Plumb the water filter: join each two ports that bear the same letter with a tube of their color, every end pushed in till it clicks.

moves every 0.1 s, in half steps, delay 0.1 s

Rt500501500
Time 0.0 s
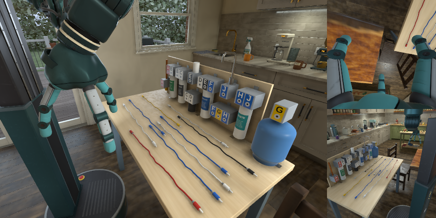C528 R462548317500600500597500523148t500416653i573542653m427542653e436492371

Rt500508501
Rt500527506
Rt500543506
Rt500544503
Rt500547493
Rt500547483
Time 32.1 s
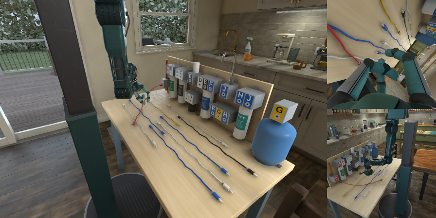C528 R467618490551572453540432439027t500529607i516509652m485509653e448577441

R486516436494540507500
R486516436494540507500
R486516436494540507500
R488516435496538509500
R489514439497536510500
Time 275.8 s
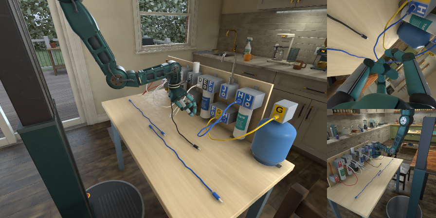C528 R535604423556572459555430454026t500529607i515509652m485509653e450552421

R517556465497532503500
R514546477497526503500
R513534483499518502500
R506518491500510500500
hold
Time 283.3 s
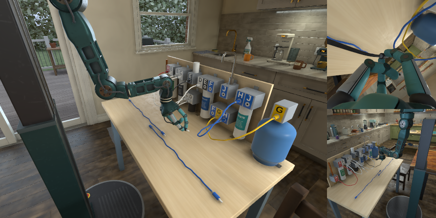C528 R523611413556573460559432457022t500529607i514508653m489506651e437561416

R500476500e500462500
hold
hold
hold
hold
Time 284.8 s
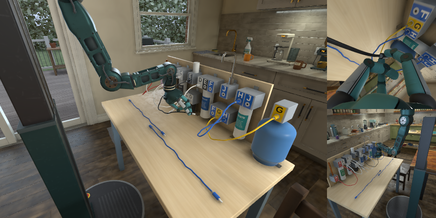C528 R533602433567573488572432487022t500529607i514508653m489506651e444554419

R529468555499464502500
R531466556499464502500
R531462556500462500500
R531458554502462501500
R533456554501462502500
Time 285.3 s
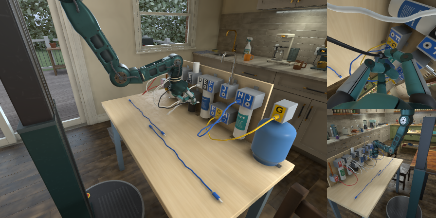C528 R540592448566574511573433512022t500529607i514508653m489506651e453550423

R535452557499464502500
R535450557500464500500
R529452553500466500500
R525458546499470502500
R520468534499478502500
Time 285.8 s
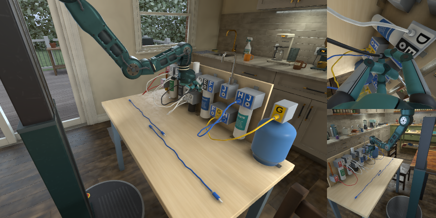C528 R548581462559575530567434534022t500529607i514508653m489506651e466542429

R516478525500484500500
R509488515
R505494505500496500500
hold
R500498500
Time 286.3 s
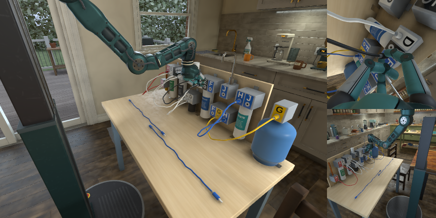C528 R550577466556575535564434539022t500529607i514508653m489506651e469539431

hold
hold
hold
hold
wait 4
R501508504500498500500
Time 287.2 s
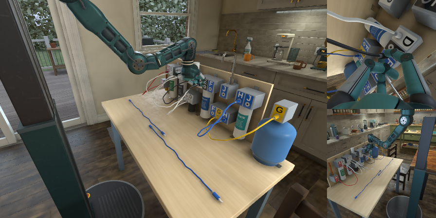C528 R550577466556575535564434539022t500529607i514508653m489506651e469539431

R501516511498494501500
R502522515498490501500
R504522516499490502500
R505520514499492502500
R507514512499494502500
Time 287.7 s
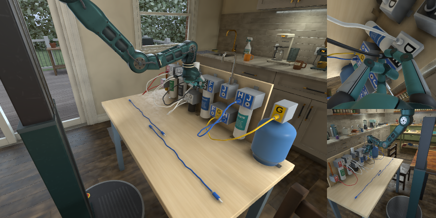C528 R551582469553576537562435544022t500529607i514508653m489506651e471537432

R510506511
R511502507
R509500506
R509500504
R509498504
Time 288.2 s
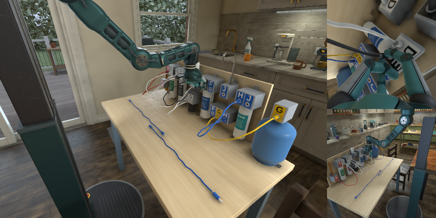C528 R554583471552576538562436545022t500529607i514508653m489506651e473535433

R509498504
hold
hold
hold
hold
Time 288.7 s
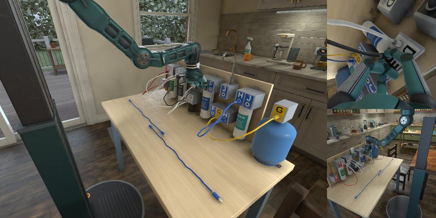C528 R555583472552577538562436545022t500529607i514508653m489506651e474534434

R509500504
R516500510
R521498514
R525500517
R526500517
R528500520
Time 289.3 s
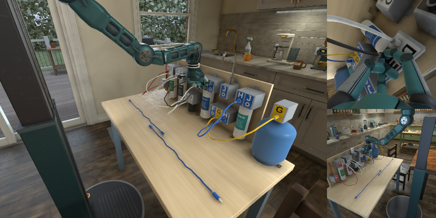C528 R557583473551577538562436545021t500529607i514508653m490506650e478529435

R528498520
R519504515m519489486
R510512511m517490487
R509514513500500500500
R510516511
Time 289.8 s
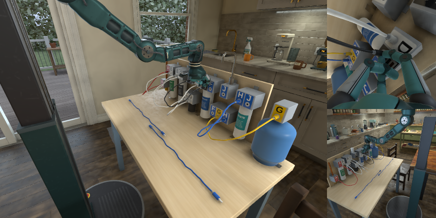C528 R559581474552576538561435545014t500529607i510506651m495503646e480527436

R512518509
R513516507
hold
hold
R510514509
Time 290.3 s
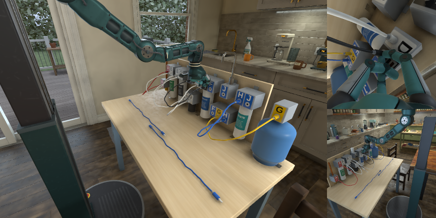C528 R559581474552576539561435545014t500529607i510506651m495503646e480527436

R505514505
R498514501
R490514497
R485514494
hold
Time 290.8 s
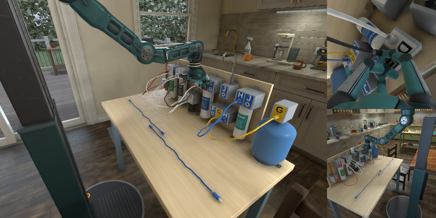C528 R559581474553575539560434545013t500529607i510506651m497502646e478530435

R485516494m515491488
Rm514492489
Rm513493490
Ri502501499m494503505
Ri512507499m482510506
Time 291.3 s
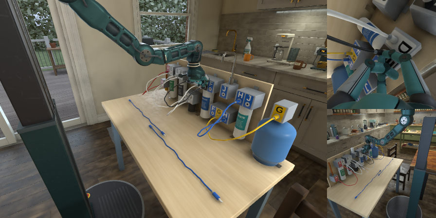C528 R558581473553575539560434545012t500529607i509505651m498501645e477531435

Ri512507498m483510505
Ri512507498m484509502
Ri506503501m490506502
Ri499499503m498501502
Ri496498504m503498502
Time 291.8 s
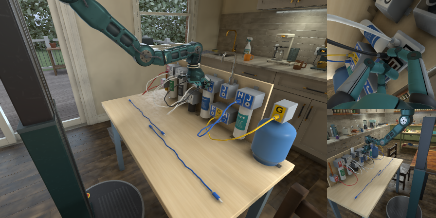C528 R557583473552576538562435545037t500529607i522513650m478513651e477531435

Ri495497502m508495502
Rm505497501
Rm502499500
hold
hold
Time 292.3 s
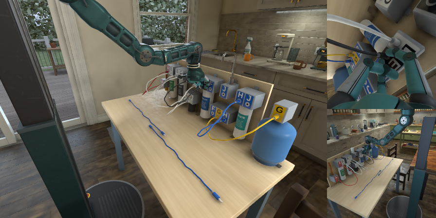C528 R557583473552576538562435545029t500529607i518510652m484509653e477531435

hold
hold
R496504501500506500500
R494506500500510500500
R492508500500512500500
R494506500500510500500
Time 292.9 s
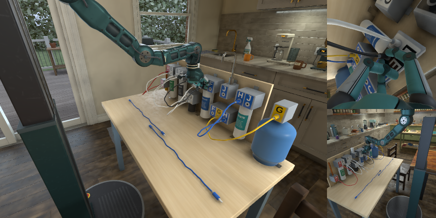C528 R557584473554576536564435542029t500529607i517510652m483510653e475532435

R496504501500506500500
hold
hold
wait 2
Ri482490493m519489491
Ri479488491m520488490
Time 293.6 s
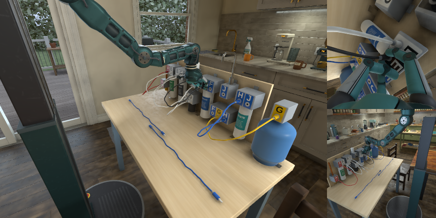C528 R556585473555576534565435540029t500529607i517510652m483510653e475533435

Ri479488489m521488488
Ri477487483m523486483
hold
Ri477487484
hold
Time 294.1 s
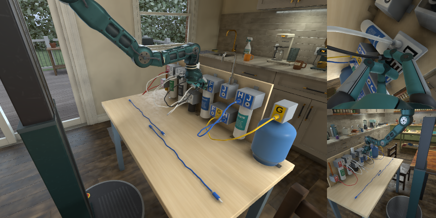C528 R556585473555576534565435540022t500529607i513507651m488507651e475533435

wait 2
R503498503
R509496506
R514496510
R519496513
R525496515
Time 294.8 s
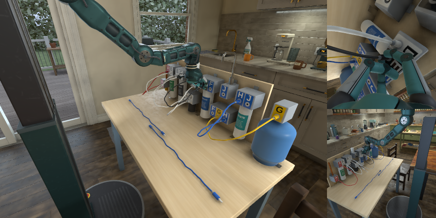C528 R556585473554577533566436540022t500529607i512507651m488507651e477530436

R528496518
R528494518
R526492517
R526494517
R519500515
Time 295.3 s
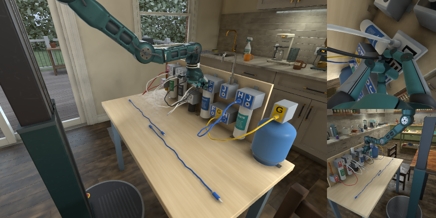C528 R558584474554577533566437540022t500529607i512507651m488507650e478528437

R519500513
R520502511
R522500510
R523498508
R522498510
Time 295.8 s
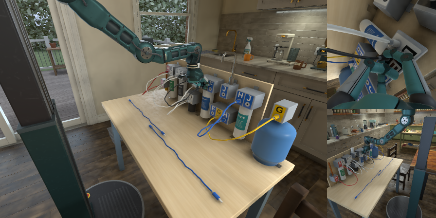C528 R558584474554577533566436540022t500529607i512507651m488507650e478528437

R520498511
R512498509
R507498506
R499498502
R494498498
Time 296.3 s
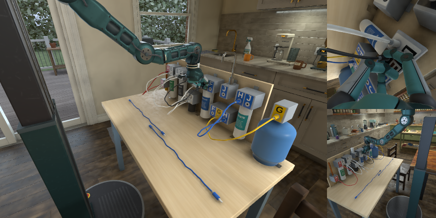C528 R557584474555577534566436540022t500529607i512507651m488507650e477530436

R495498497
hold
hold
Ri495497497m505497497
Ri507504500m493504500
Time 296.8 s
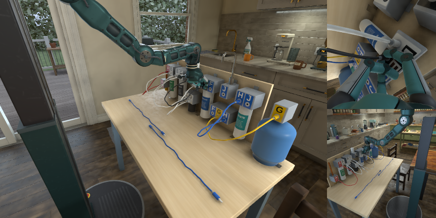C528 R557584474555576534565435540022t500529607i513507651m487507651e476531436

R496498499i510506499m490506499
Ri510506498m490506498
Ri503502500m497502500
Ri497498502m503498502
Ri494497502m506496502
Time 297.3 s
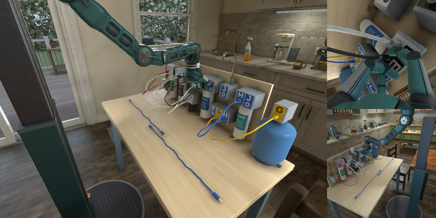C528 R557584474555576534565435540035t500529607i521512651m479512651e476532436

Rm505497502
Ri496498501
hold
Ri499499500m501499500
hold
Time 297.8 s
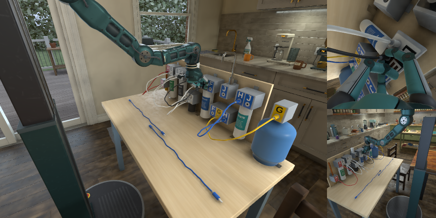C528 R557584474555576534565435540027t500529607i515509652m484509652e476532436

hold
hold
hold
R502498501
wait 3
R489474493500502500500
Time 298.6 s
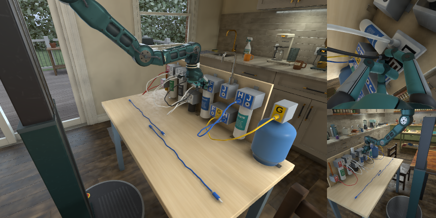C528 R557584474555576534565435540027t500529607i515509652m484509652e476531436

R475450485501504498500
R453458473504514493500
R437484465507524487500
R424508459507532487500
R420522458505538487500
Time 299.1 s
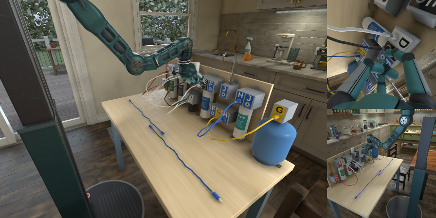C528 R545577467565571527566430527027t500529607i515509652m484509652e462544431

R419536460503540490500
R418546464502540494500
R418552464501540498500
R418554464500540500500
R419554462500540500500
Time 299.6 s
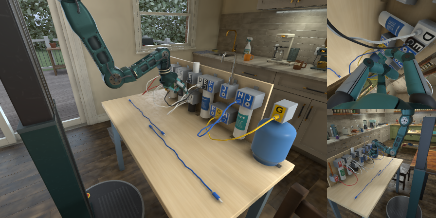C528 R524588456574567503567426502027t500529607i515509652m484509652e439555423

R418556464500540500500
R420558465500540500500
R424558468500540500500
R433558472499540502500
R442560478501540502500
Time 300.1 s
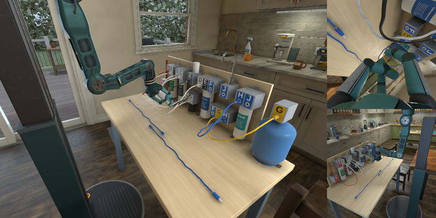C528 R503604446569568474563426476027t500529607i515509652m484509652e424558416

R454562486501540502500
R463564490501540502500
R476564498503538505500
R484564504503538505500
R494560509503536505500
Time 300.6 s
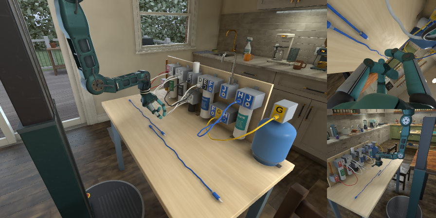C528 R495620444556569455554428457027t500529607i515509652m484509652e425558418

R499554510503532503500
R501544511505524503500
R500532508503518503500
R501516504
R500506500502504501500
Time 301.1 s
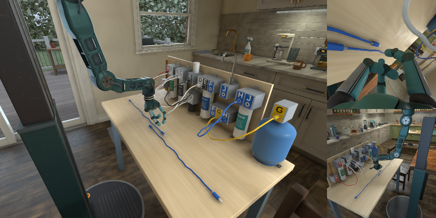C528 R495630446545571446546430445027t500529607i515509652m484509652e432556424

hold
R500500500
hold
hold
R505516495500508500500
R510534492500518500500
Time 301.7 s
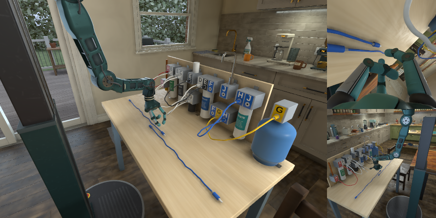C528 R495630446544572446546431444027t500529607i515509652m484509652e432556425

R513548491500520500500
R510552492500516500500
R506548491500510500500
R503536495
R501520498
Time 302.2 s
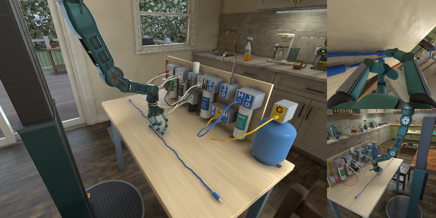C528 R497642444536572440537430439027t500529607i515509652m484509652e441553431

hold
hold
Ri490494499m509495500
Ri481489490m519489490
Ri477487485m524486484
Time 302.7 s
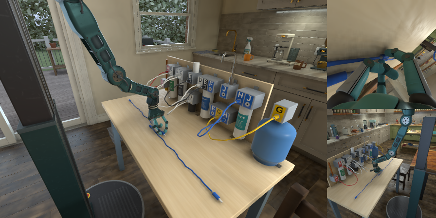C528 R497643444537572441537430439024t500529607i514508653m485508654e441552432

Ri478487484
hold
R498502499m521488486
Ri479488486
hold
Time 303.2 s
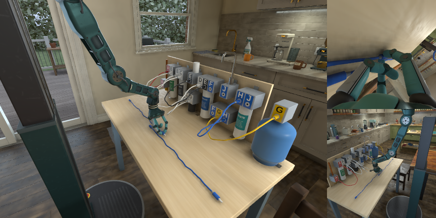C528 R497643444537572441537430439022t500529607i512507652m487507652e441553431

hold
R487480493499498502500
R478454482499494502500
R479434470502484501500
R487428462502472499500
